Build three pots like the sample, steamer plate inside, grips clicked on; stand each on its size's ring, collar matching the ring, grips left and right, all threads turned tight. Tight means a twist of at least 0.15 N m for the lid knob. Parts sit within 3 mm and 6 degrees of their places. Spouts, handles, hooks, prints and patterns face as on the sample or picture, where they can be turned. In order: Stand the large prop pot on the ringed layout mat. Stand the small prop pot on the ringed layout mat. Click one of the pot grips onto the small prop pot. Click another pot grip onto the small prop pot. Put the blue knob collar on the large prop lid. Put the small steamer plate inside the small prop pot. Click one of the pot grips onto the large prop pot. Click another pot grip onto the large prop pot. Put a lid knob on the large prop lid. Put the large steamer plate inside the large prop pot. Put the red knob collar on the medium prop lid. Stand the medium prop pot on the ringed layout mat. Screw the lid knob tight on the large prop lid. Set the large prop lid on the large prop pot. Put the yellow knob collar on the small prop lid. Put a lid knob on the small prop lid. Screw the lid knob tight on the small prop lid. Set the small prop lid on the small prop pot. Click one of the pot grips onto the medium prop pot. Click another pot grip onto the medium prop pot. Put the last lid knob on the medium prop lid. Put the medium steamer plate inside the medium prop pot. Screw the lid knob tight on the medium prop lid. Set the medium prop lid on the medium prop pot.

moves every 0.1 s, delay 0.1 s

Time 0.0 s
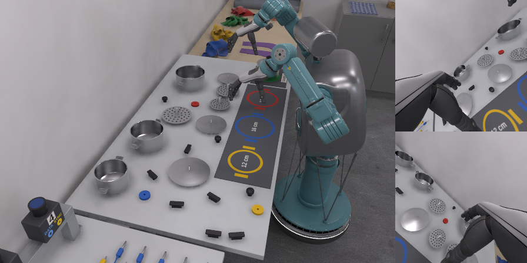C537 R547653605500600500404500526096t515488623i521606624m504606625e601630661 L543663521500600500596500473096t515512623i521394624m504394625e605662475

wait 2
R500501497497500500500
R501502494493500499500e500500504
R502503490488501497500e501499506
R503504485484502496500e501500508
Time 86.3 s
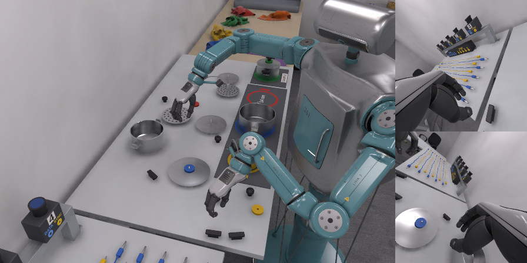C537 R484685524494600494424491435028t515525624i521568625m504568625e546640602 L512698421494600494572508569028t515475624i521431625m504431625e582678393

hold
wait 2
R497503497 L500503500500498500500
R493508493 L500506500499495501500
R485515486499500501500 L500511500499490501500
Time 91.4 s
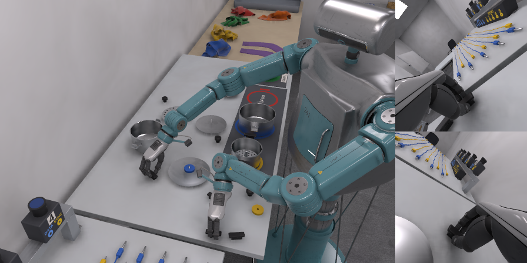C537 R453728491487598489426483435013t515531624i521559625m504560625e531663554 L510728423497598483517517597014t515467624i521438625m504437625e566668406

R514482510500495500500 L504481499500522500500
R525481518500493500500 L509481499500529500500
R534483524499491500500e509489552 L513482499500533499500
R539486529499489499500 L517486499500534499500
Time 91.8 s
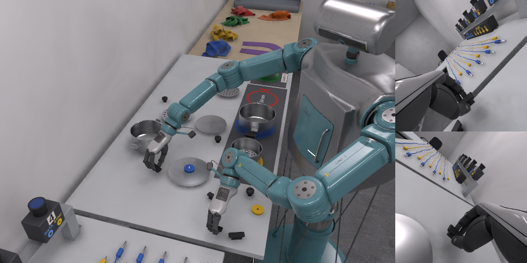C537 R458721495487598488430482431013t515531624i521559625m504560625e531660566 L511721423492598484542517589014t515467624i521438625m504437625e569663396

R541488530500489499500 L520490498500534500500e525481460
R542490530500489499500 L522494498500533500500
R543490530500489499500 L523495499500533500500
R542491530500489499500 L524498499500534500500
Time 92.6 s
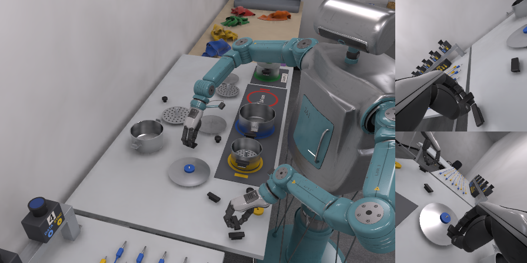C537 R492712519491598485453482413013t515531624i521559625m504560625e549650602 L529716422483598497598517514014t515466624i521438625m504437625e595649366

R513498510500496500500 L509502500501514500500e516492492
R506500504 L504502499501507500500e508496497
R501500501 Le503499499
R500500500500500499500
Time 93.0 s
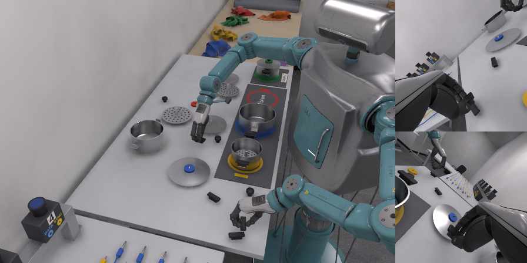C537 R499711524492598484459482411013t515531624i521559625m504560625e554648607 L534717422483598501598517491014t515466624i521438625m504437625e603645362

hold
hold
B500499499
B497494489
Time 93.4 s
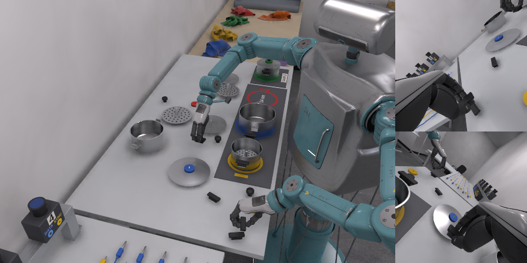C537 R499711524493598484458483411013t515531624i521559625m504560625e554648607 L533717422483598502598518491014t515466624i521438625m504437625e603645362

B493484473
L500499503 B488474455
B484467444
B483465439
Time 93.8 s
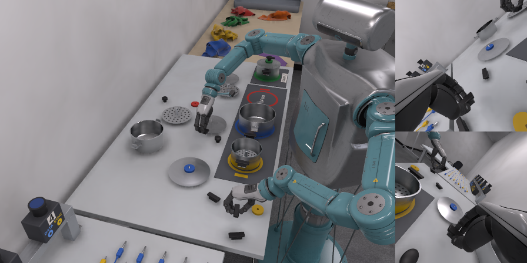C537 R504711544491599485450483415013t515531624i521559625m504560625e564648619 L528717440483598503597518481014t515466624i521438625m504437625e594645370

B484467443
B487473453
B492482470
B497493488
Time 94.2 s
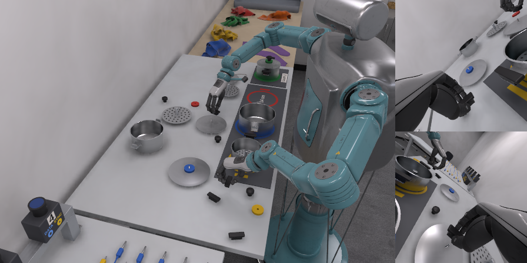C537 R518711578489598486437482424013t515531624i521559625m504560625e590648643 L525717471484598506592517466014t515466624i521438625m504437625e578645393

hold
hold
hold
hold
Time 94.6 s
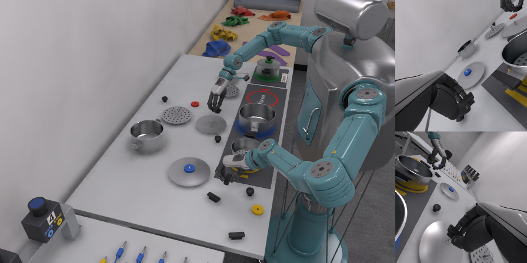C537 R518711579489599487437483425013t515531624i521559625m504560625e593648645 L525717471484598506592518465014t515466624i521438625m504437625e576645396

hold
hold
hold
Le505508498
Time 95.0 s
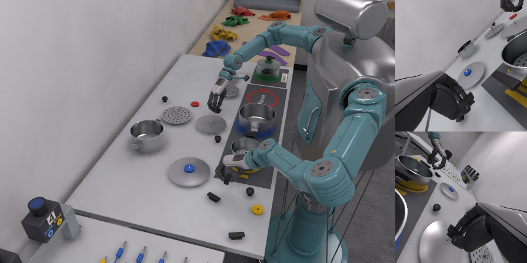C537 R518711579489598487437483425013t515531624i521559625m504560625e593648645 L525717472484598506592518465014t515466624i521438625m504437625e576645396

Le510515497
Le511517498
Le511516498
Lm500504498e511517499
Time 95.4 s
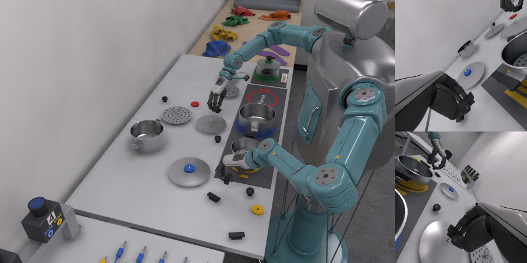C537 R518711579489598487437483425013t515531624i521559625m504560625e593648645 L525717472484598506592517465014t515466624i521438625m504437625e579650395

Le511517499
Le511516500
Le510514500
hold
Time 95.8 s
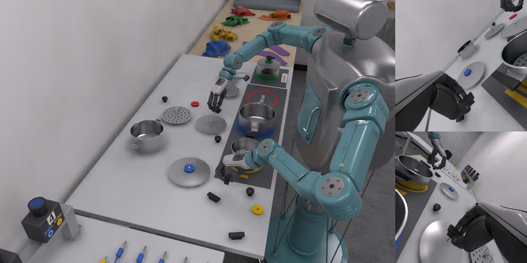C537 R518711579489598487437483425013t515531624i521559625m504560625e593648645 L525717472484598506592517465014t515467624i521438625m504438624e584657394

hold
hold
hold
R501498500 L500494501500503500500
R502496501500499500500 L501488502500506500500
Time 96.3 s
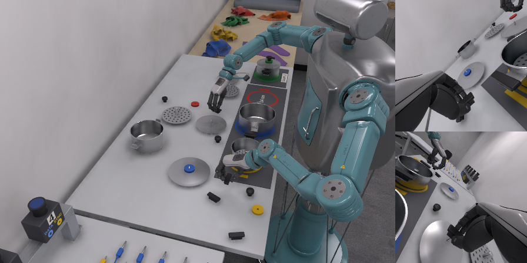C537 R518711579489598487437483425013t515531624i521559625m504560625e593648645 L525717472484598506592518465014t515467624i521438625m504438624e585659395

R505493502500498500500 L504480509500511500500
R509492503500497500500t502513496i500492497m500495498 L507476517500515500500
R514491505500496500500 L510476525500518500500
R519491508500495500500 L513481530500519500500
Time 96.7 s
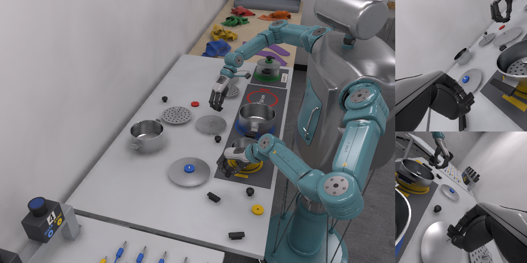C537 R520709580489598486438483423013t515531624i521559625m504560625e595647646 L526709476485598508586518452014t515467624i521438625m504438624e584655393

R524491509500494500500 L515486534500520500500
R528491510500494500500 L515490535500520500500
R529492511500494500500 L515493536500519500500
R530494512500493499500 L515494536501519499500
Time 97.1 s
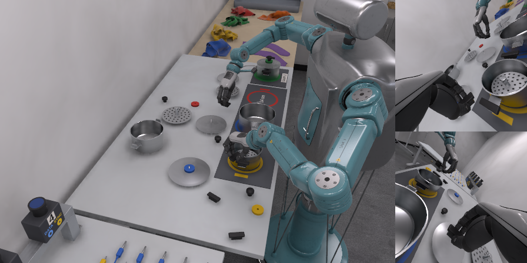C537 R530705584490598486445483418013t515531624i522559625m504560625e603643650 L532703489487598512569517430014t515467624i521438625m504438624e578654397

R530495512500493499500 L515496536501519499500
R530495511500493500500 L514498536500519500500e476498521
R530495511499493500500 L515499536500520500500
R530496512499493500500 L515500536500520500500
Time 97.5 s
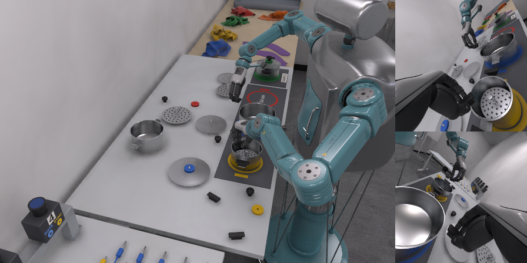C537 R543702588491599485453483413013t515531624i522559625m504560625e614637652 L539701505491598515547518413014t515467624i521438625m504438624e568654405

R530498512500493499500 L515500537500519500500
R530498512500493499500 L515501537500519500500
R530499511500493500500 L515502537501519500500
R530501511500494500500 L515503536501519500500
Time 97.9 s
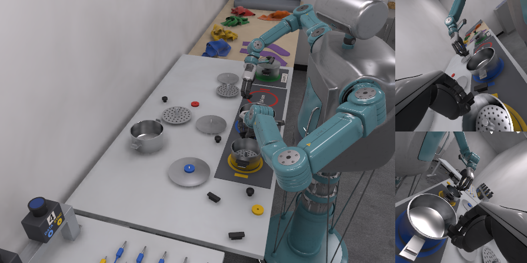C537 R555701593493598484462482409013t515531624i522559625m504560625e624631653 L545701520496599517520517404014t515467624i521438625m504438624e558654417

R527502510500494499500 L515502536500519500500
R523503509500495499500e517493498 L515503536500519500500
R518505507500496500500e513497498 L514504535500519500500
R513506505500496500500 L513504533500517500500
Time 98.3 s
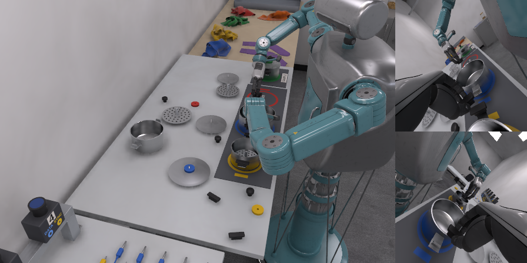C537 R567701597495598483469482406013t515531624i522559625m504560625e632626652 L552703536501598517493517402014t515467624i521438625m504438624e550653432

R508505503 L510502525500513500500
R503505502 L507502516501509500500
R501503501 L503501507
Lt500489497
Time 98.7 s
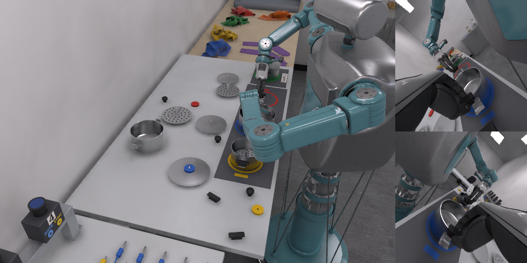C537 R571704599495598483473482405013t515531624i522559625m504560625e634625652 L557704547504598517473517405014t515467624i521438625m504438624e547654445

hold
hold
hold
hold
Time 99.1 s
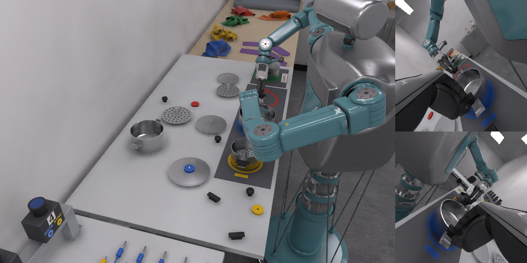C537 R571704599495598483473482405013t515531624i522559625m504560625e634625652 L557704547504598517473518406014t515467624i521438625m504438624e547654445

L499501499
Le499496500
hold
L500500500499500500500
hold
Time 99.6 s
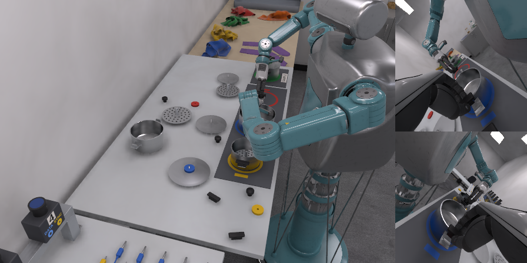C537 R571704599495598483473482405013t515531624i522559625m504560625e634625652 L557704547505598517473518405014t515467624i521438625m504438624e547653445

R500501500500499500500 L500500500
R500503500500498500500 L501503499500499500500
R499507500500497500500 L503506498500498500500
R499511501500497500500 L504510497500497500500
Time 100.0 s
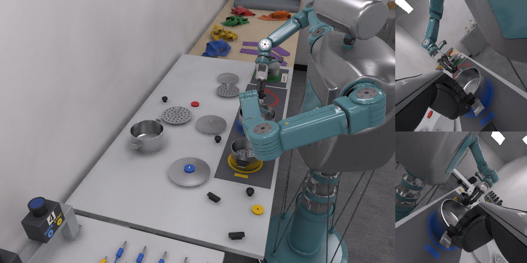C537 R571705599495598483475482405013t515531624i522559625m504560625e634626652 L557705546505599516474517405014t515467624i521438625m504438624e547653445

R500514501500497500500 L504514497500497500500
R500513501 L503513498500498500500
R500510500 L501510499
R500507500 L500507499
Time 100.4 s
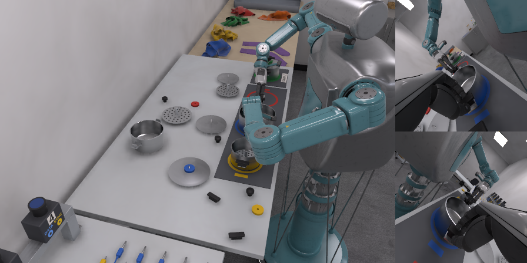C537 R571710599496598483478482404013t515531624i522559625m504560625e630628652 L558710546504599517477517404014t515467624i521438625m504438624e548656444

R500506500 L500506500
L500504500
hold
hold
